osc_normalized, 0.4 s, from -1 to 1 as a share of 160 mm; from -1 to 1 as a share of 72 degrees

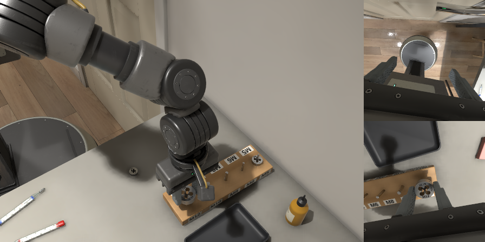R 360 -703 63, 0 0 -100, -99 -14 0, 37. L 316 -14 334, 0 0 -100, 0 -100 0, 110. Camera 180 -1054 730, 29 60 -75, 90 -43 0

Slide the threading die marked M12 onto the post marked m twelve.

[-0.001, -0.002, -0.127, 0.000, 0.000, 0.000, 0.51, 0.000, 0.000, 0.000, 0.000, 0.000, 0.000, -1.00]
